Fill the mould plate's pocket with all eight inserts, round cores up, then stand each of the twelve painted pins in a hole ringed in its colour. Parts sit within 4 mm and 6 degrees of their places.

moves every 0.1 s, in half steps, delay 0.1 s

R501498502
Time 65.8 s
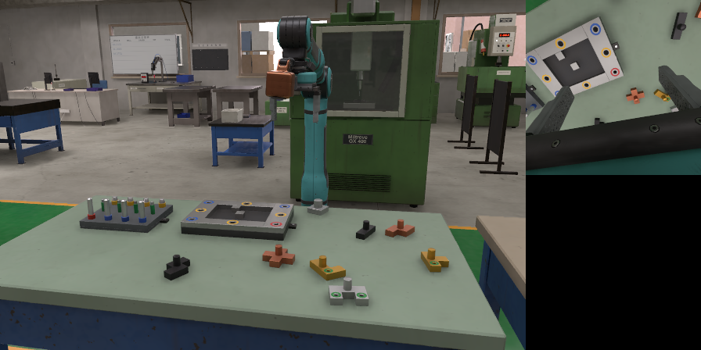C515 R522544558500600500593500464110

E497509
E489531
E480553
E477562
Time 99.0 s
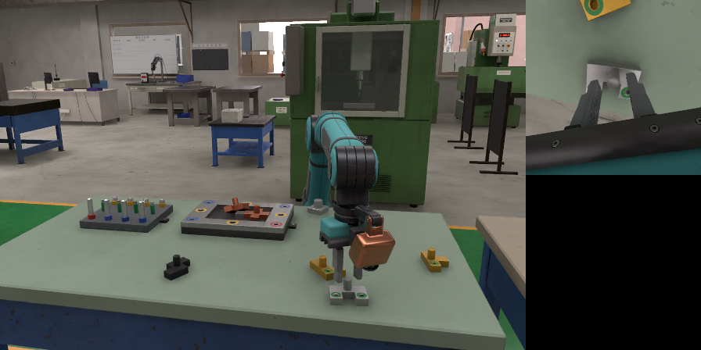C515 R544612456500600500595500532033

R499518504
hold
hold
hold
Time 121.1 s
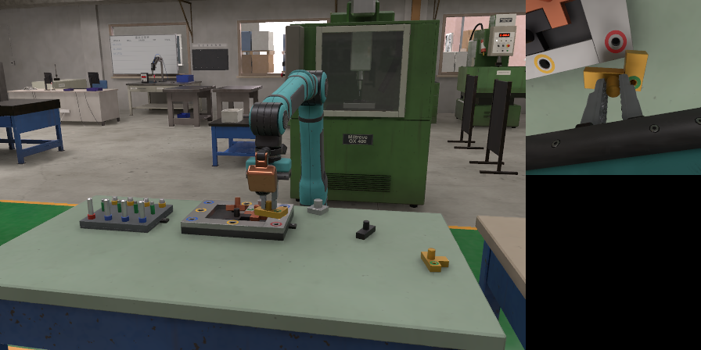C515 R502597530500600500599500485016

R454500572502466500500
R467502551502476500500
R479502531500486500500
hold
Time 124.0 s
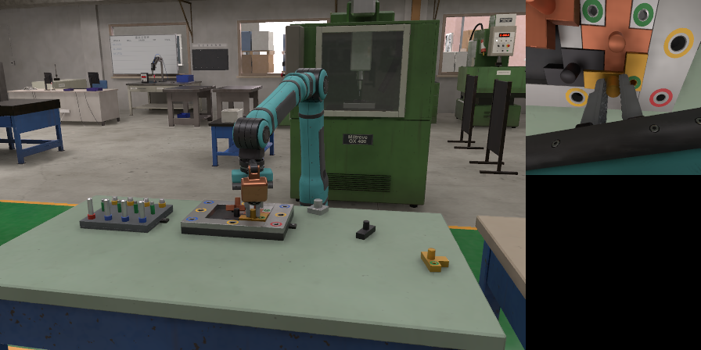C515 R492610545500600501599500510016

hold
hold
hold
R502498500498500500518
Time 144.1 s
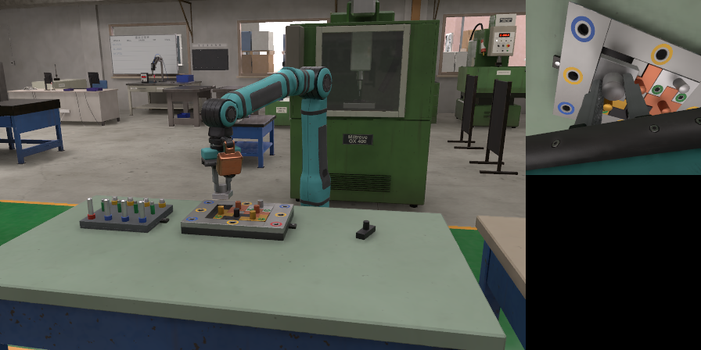C515 R469599572500600500592500538026

hold
R502496501
R501504503
R501514503500498500500
R501522503
R502526501
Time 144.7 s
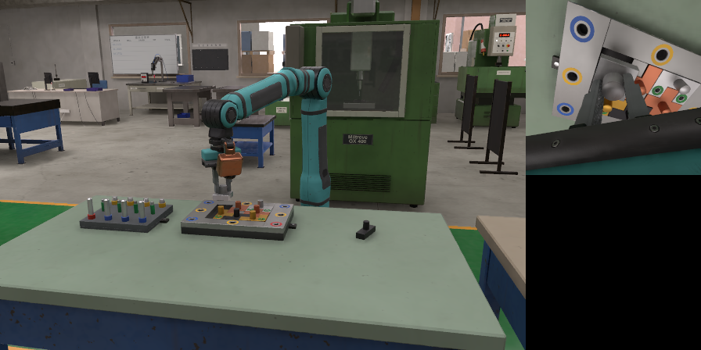C515 R469600572500600500592500538026

R502524501
R502520501
R501514503
R501510503
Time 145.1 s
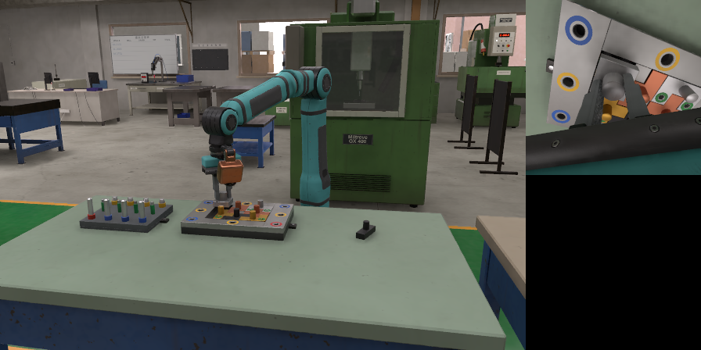C515 R469605572500600500592499539026

R502510501
R502512501
R502512501
R501512503
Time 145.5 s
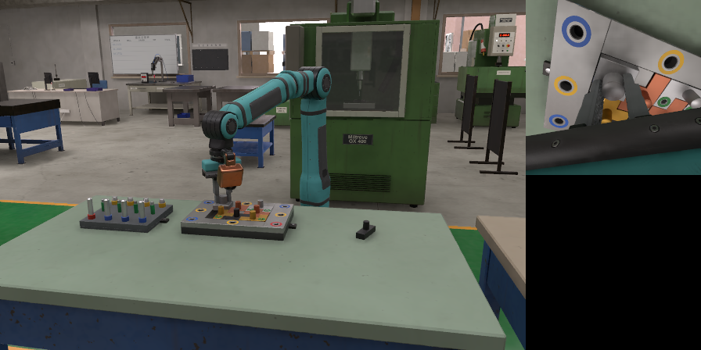C515 R469608572500600500592500539026

R501508503
hold
R502498501
hold
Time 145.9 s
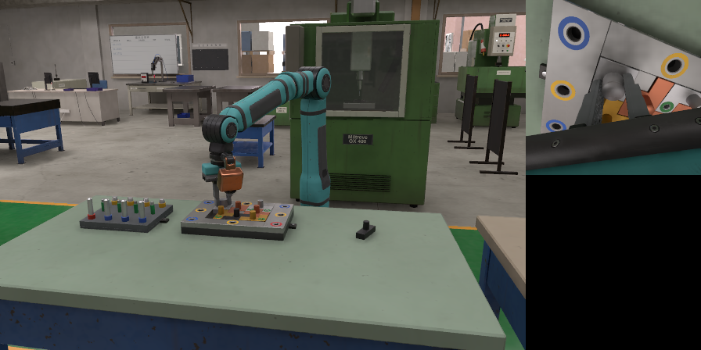C515 R469610572500600500592499539026

R502496501
hold
hold
R502498501499500502510
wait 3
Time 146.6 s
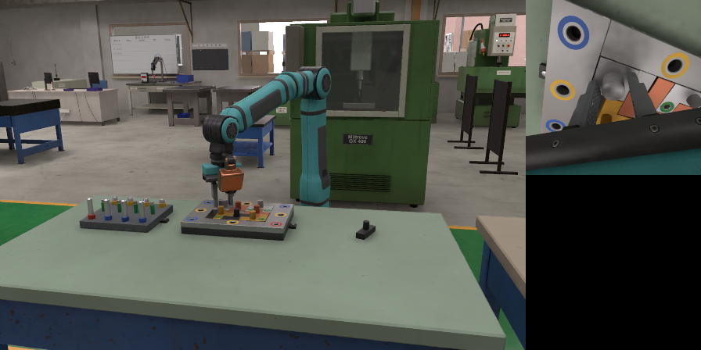C515 R469610572500600500592500539036

R501490503
R501472503
R512450498
R530432491
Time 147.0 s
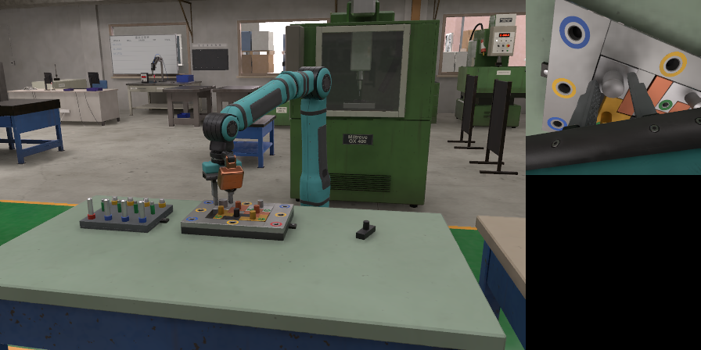C515 R469608572500600500592500539036

R560434482
R590446471500498500500
R613466463
R626478460501496498500
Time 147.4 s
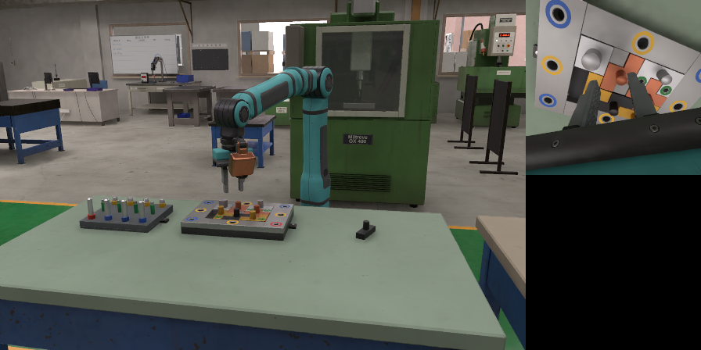C515 R480598568499600500592501539036

R629484458499494497500
R630490458499494497500
R631494458498494499500
R631498459500494500500
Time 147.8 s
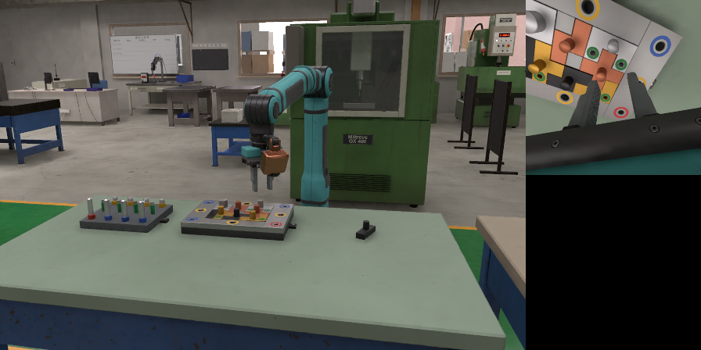C515 R502595561500600500591500542036

R631500458500494500500
R629502458501494498500
R629504457499494497500
R629508458499494497500
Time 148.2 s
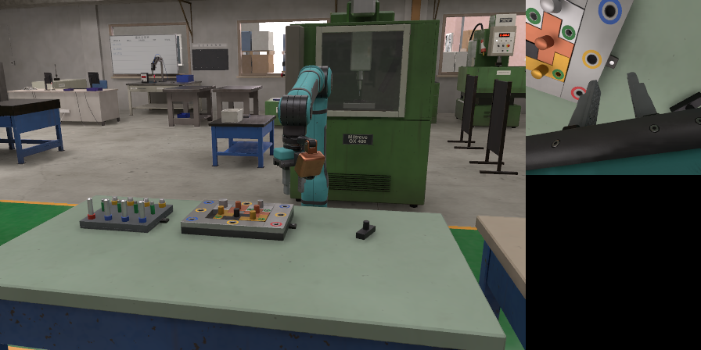C515 R524595553499600501589500545036

R630510457499494497500
R631514458498494499500
R629520459498494499500
R625526460498494499500
